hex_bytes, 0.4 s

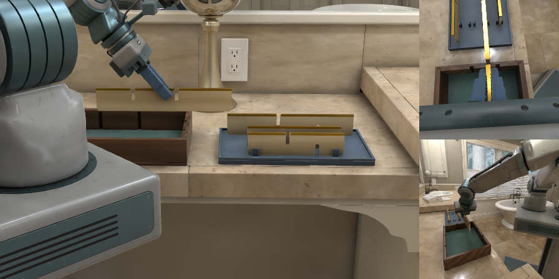R -87 336 1213, 63 78 -1, -2 0 -100, 5. Base. Camera 463, 0 34 94, 100 0 0

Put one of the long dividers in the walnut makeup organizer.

4CD89F618800800800FFF800800800
